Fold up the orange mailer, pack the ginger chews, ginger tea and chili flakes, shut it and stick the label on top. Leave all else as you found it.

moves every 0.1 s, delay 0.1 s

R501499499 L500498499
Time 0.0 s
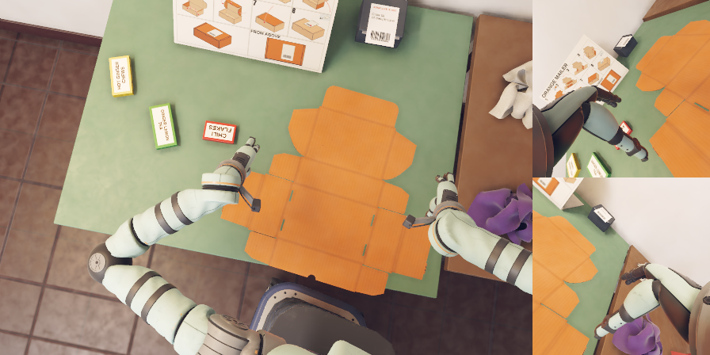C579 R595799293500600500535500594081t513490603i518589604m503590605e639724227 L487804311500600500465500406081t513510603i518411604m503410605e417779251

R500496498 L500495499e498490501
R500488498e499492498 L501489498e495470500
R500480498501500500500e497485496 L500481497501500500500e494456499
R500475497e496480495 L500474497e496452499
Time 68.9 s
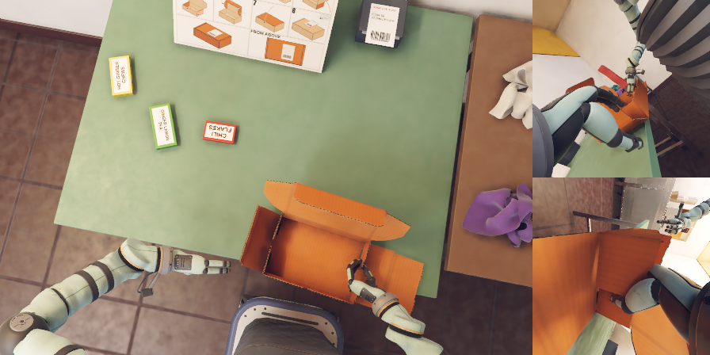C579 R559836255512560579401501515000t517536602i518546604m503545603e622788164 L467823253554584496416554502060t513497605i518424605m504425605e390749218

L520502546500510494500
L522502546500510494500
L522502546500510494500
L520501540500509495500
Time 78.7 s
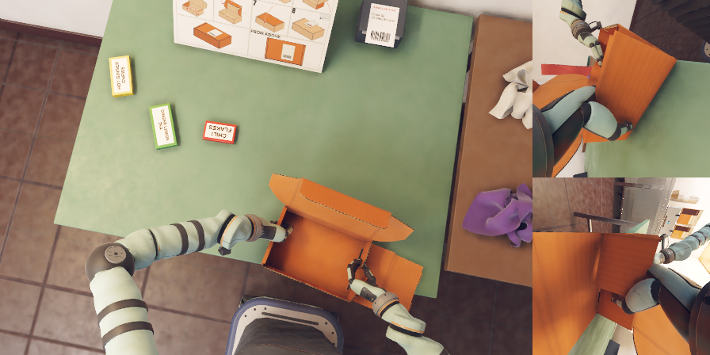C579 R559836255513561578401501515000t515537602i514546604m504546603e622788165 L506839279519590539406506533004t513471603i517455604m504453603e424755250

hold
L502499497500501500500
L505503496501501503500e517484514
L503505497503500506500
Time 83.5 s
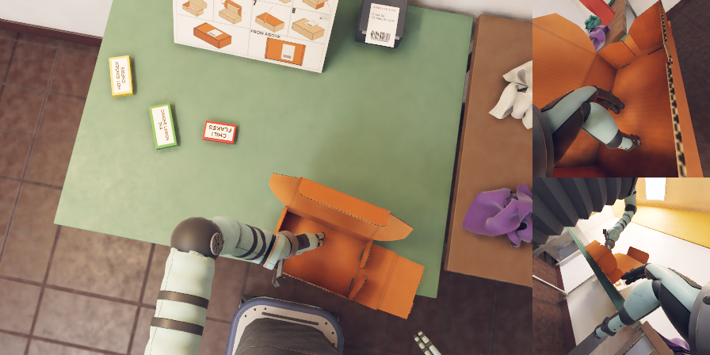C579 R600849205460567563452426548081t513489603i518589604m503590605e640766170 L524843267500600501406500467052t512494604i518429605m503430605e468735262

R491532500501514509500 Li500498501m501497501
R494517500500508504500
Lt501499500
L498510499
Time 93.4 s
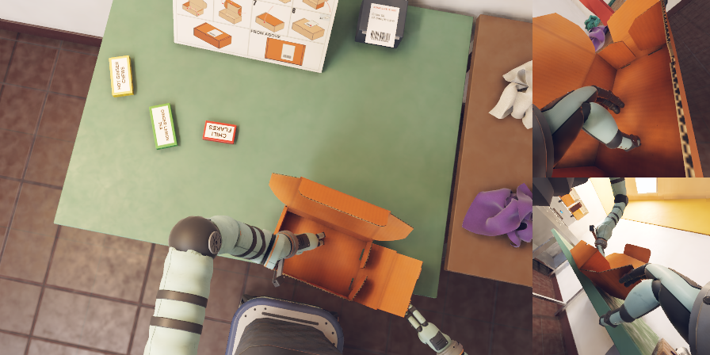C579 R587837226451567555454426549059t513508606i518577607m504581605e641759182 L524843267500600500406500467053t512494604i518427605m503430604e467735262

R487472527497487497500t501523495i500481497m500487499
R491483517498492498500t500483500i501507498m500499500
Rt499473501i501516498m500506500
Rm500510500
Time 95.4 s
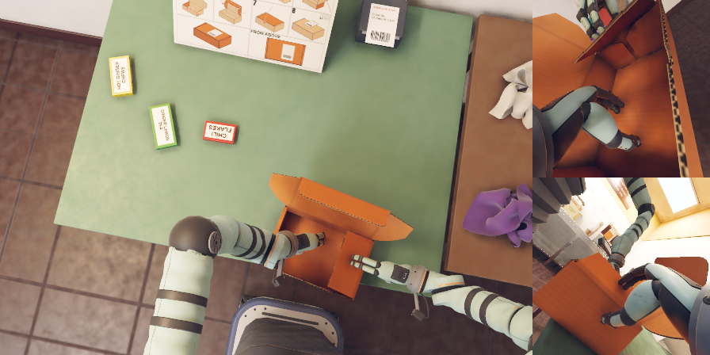C579 R558827255442578522427438527057t513505604i518574605m504574605e629746215 L524843267500600500406500467053t512494604i518427605m503430604e467735262

R497511507493501482500t500503500i500498500
R498509507493500483500t500503500i500498500
R498509507493500482500t500508500i500495500m500498500
R499509507493501482500
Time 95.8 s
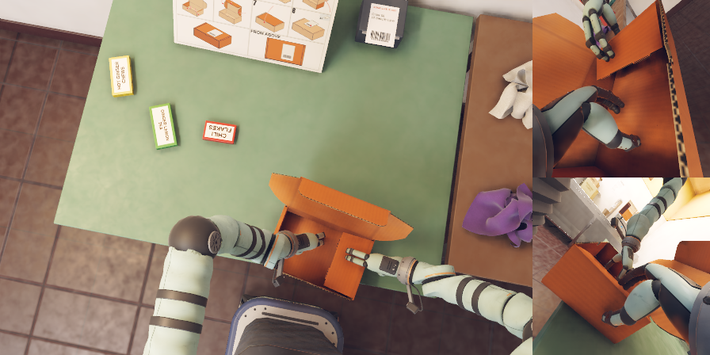C579 R557832258464592514413462532053t513508604i518573605m503574605e624740221 L524843267500600500406500467053t512494604i518427605m503430604e467735262

R499510507493501482500t500507500i500494500m500497500
R500509506494500482500t500505500i499494500m500496500
R501507505495500482500t500504500i499494500m500496500
R501505503499501485500t500504500i499494500m500496500
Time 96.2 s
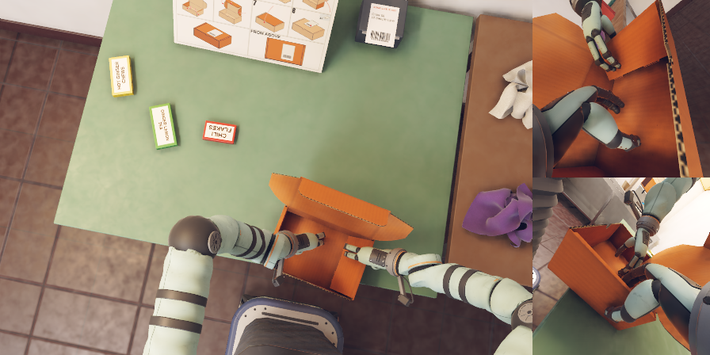C579 R558837260490599506407489535042t513516604i518569605m503571605e618736228 L524843267500600500406500467053t512494604i518427605m504429604e467735262

R500503501503500489500t500504499i500494500m500496500
R501502500504500491500t500504499i500494500
R501502500505500491500t500504500i500495500m500497500e516527479
R501503500508499491500t500504500i500495500m500497500
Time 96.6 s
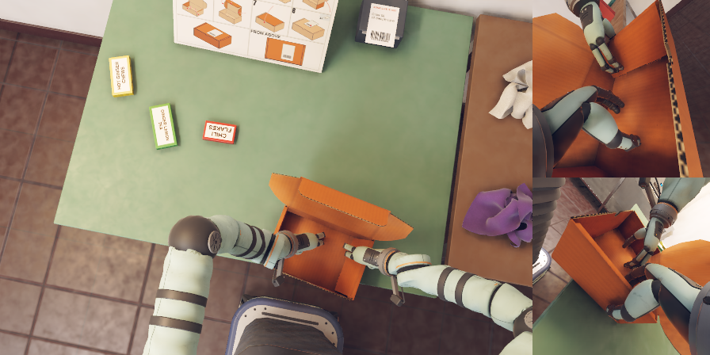C579 R559838260507599509406503535033t513520604i518564605m503567605e621740225 L523843267500600500406500467053t512494604i518427605m504429604e467735262

R501503499512499490500t500505499i500494499m500497499
R502503499514499492500t500506498i500493499m500496499
R502503498514499495500t500507499i500493499m500496500
R503502498514500498500t500506499i499492499
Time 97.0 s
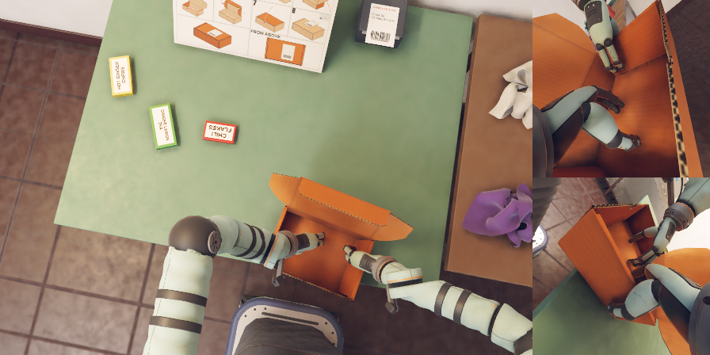C579 R560839261518595526407508535026t513524603i518562605m503562604e626753215 L523843267500600500406500467053t512494604i518427605m504429604e467735262

R504502499513500499500t501506499i499491499m500498500
R505501500510499501500t501507498i499490498m500497499
R504499500506499504500i500489498
R504497500504500506500t500506498i500487497m500496499
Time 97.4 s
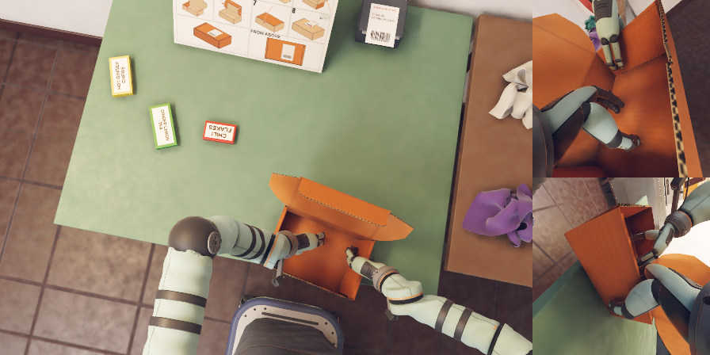C579 R561839260517589541406501535022t514527603i518562605m503561605e630762204 L523843267500600500406500467053t512493604i518426605m504429604e467735262

R504496500503500506500t500506498
R503496500502500504500t500507498i499486497m500495499
R501497499t500509498i498483496m500493498
R501497499
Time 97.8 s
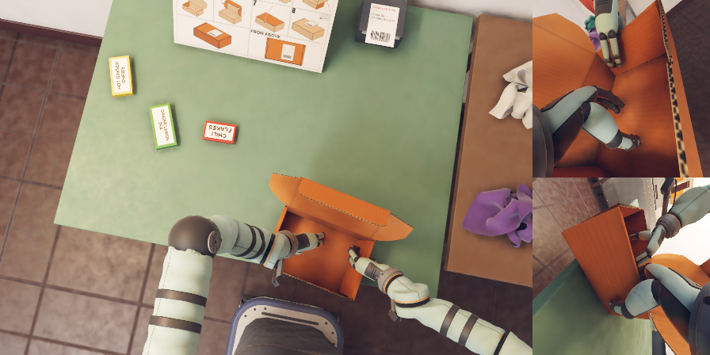C579 R561838261511589544407493535020t514529602i519562605m503561605e632764200 L523843267500600500406500467053t512493604i518426605m504429604e467735262

Rt500510497i499482496m501492498
Rt500512496i500482495
Rt500513495
Ri499481494m500492497
Rt500514494i498480494
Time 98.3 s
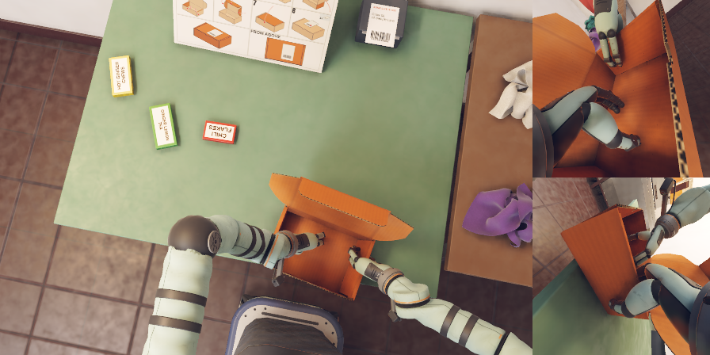C579 R561838261510589544407493535019t514529603i519560606m504560605e632764199 L523843267500600500406500467053t512493604i518426605m504429604e467735262

Rt500515494
Rt500516493i499479493m500491497
Rt500517493
Ri499478493
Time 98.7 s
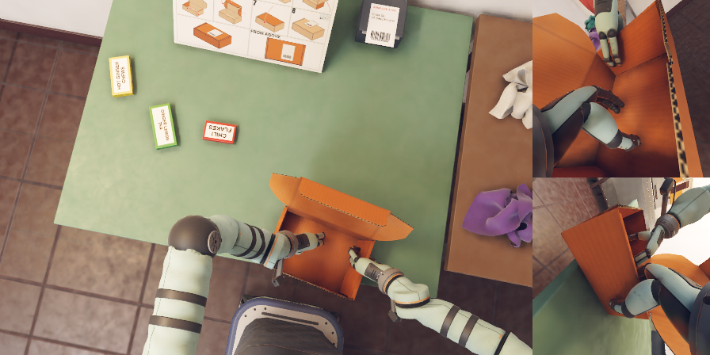C579 R561838260510589544407493535018t514530603i518560605m503559605e632764199 L523843267500600500406500467053t512493604i518426605m504429604e467735262

Rt500518492i499478492m500490496
Rt501521490i499476491m500489496
Rt501522490
Rt501522490i499480492m501491497
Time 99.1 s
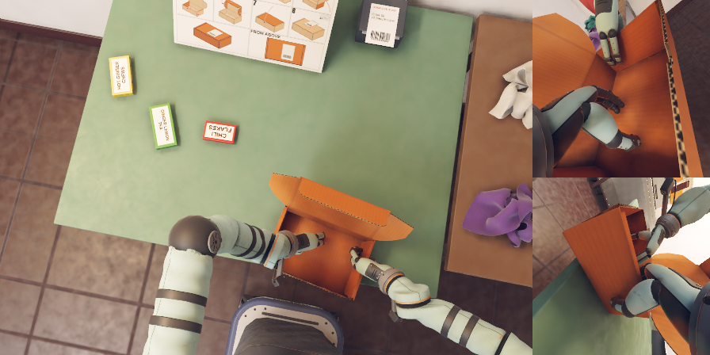C579 R562838260511589544407494536007t514533602i517552604m503553603e632764199 L523843267500600500406500467053t512494604i518427605m504429604e467735262

Rt501522489m501495499
Ri501483493m500494499
R498499501499500499500t502523488
R498504501498500496500t502524488i500482493m500493498
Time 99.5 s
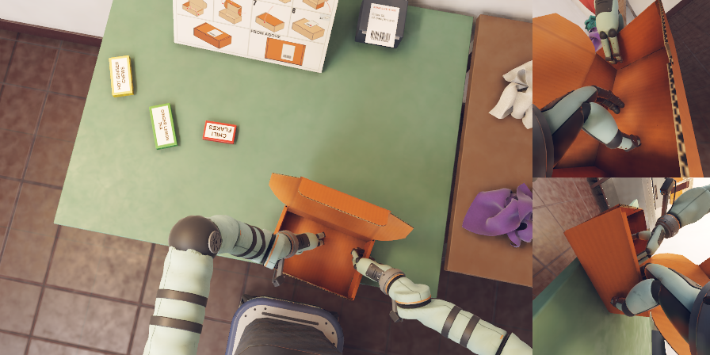C579 R562838260511589544407494535004t514534602i520549604m504551603e632764199 L524843267500600500406500467053t512494604i518427605m504430604e467735262

R498508500497500494500
R499512499
R500515499t503527485i493485493m500494498
R501516500
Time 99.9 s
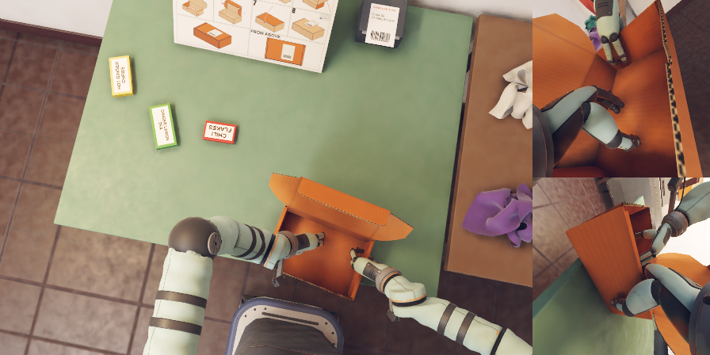C579 R561840260515589543407499536004t511533603i524548604m504549603e631763202 L523843267500600500406500467053t512494604i518426605m503429605e467735262

R501515501
R501514501
R501514501
R502514502
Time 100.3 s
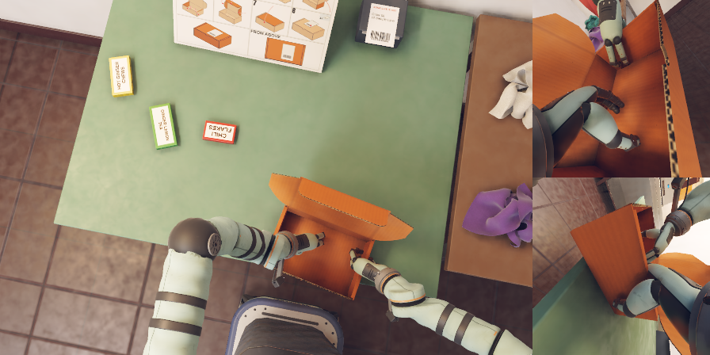C579 R561841260515589542407499536004t509533602i522548604m503549603e630765202 L523843267500600500406500467053t512493604i518426605m503429605e467735262

hold
hold
hold
R501507502 L498501500
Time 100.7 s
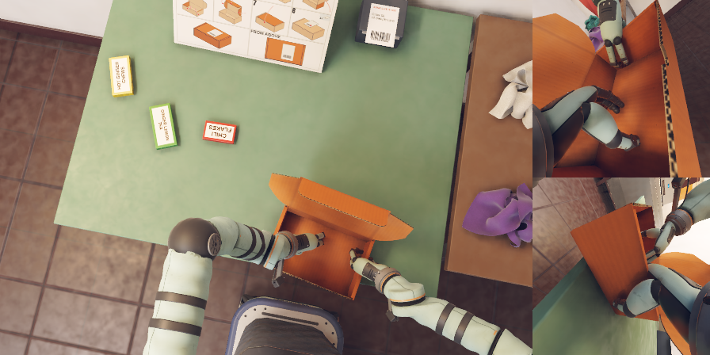C579 R561841260515590542407499536004t509533602i522548604m503549603e630764202 L523843267500600500406500467053t512493604i518426605m503429605e467735262

R501502502 L499496502e494499501
R501501502 L506495515e495501500
R500502502 L510496527t500501500
R501502505501498499500 L507497523500498500500
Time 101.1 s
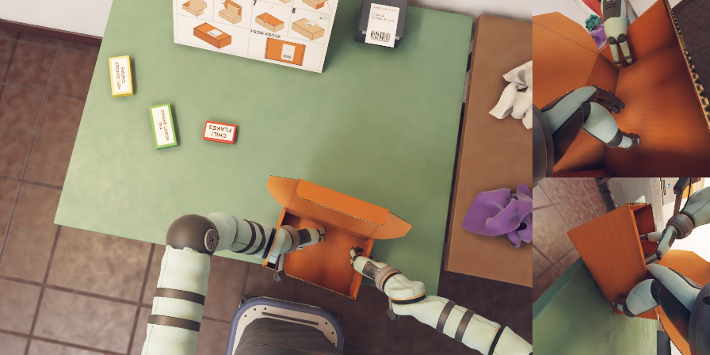C579 R562841261515590541407499536004t509533602i522548604m503550603e630764202 L525842272500600500406500467051t513492604i518429605m503428605e466735262

R502502511500496499500 L503497516501496500500
R504502522500493499500i495483492 L501498518501494500500
R505503532500491500500 L501499523500492500500
R506502536500491500500 L501499526500491499500
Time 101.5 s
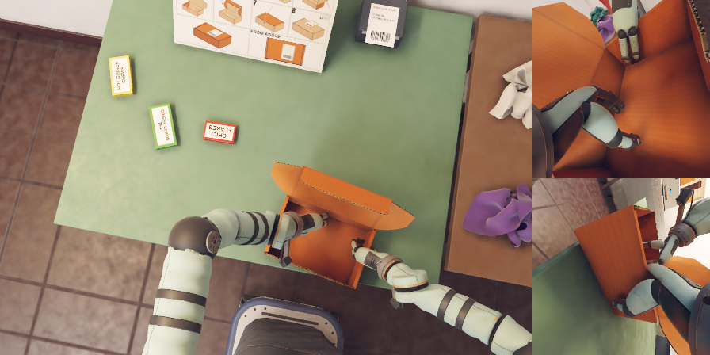C579 R563841269513589543404500529004t510533602i516549604m503549603e628760208 L526842280499600500408499461051t513493604i518429605m504429605e467737262

R505501535500491499500 L501499525500491499500m499499499
R504501528500493499500i503481491 L500500518500493500500
R504501519501495500500t504521490i503484493m501496498 L500498510500496500500m500498500
R503500509t501507497i500495498m500499499 L498493493501498500500
